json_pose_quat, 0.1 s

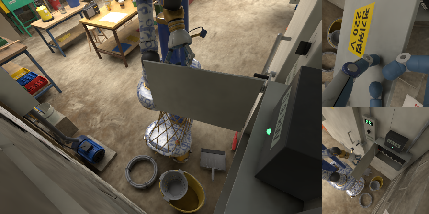R 215 303 1288, 43 43 -80, 90 -13 41, 10, tips 0 0 147, 17 10 109, -16 10 109. Camera 675 542 1708, -48 -42 -77, -53 84 -13
{"arm": {"position": [0.215, 0.303, 1.288], "rotation": [0.006, -0.680, -0.660, -0.320], "gripper": 0.010, "thumb": [0.000, 0.000, 0.147], "index": [0.017, 0.010, 0.109], "middle": [-0.016, 0.010, 0.109]}}

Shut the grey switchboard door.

{"arm": {"position": [0.243, 0.307, 1.288], "rotation": [0.004, -0.676, -0.663, -0.322], "middle": [-0.016, 0.009, 0.109]}}
